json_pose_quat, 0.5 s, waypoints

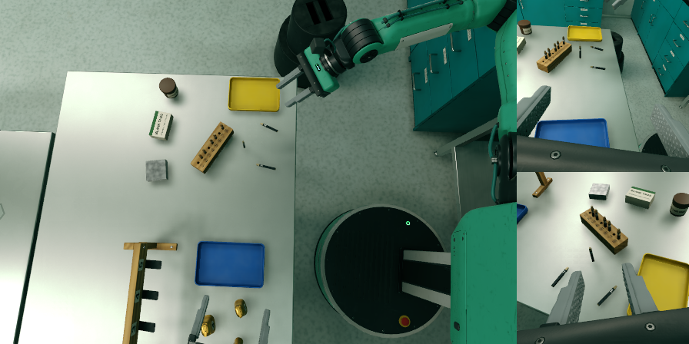R 541 -410 1014, 71 40 -58, 53 -84 6, 42. L 587 94 1100, -6 -89 -45, -99 9 -5, 110. Camera 548 -41 1770, 5 -21 -98, -99 -13 -2
{"right": {"position": [0.541, -0.410, 1.014], "rotation": [0.099, -0.851, -0.262, -0.445], "gripper": 0.042}, "left": {"position": [0.587, 0.094, 1.100], "rotation": [0.373, 0.566, -0.637, 0.367], "gripper": 0.110}}

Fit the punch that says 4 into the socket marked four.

{"right": {"position": [0.562, -0.388, 0.991], "rotation": [0.096, -0.868, -0.256, -0.414]}, "left": {"position": [0.586, 0.094, 1.100], "rotation": [0.373, 0.565, -0.637, 0.368]}}
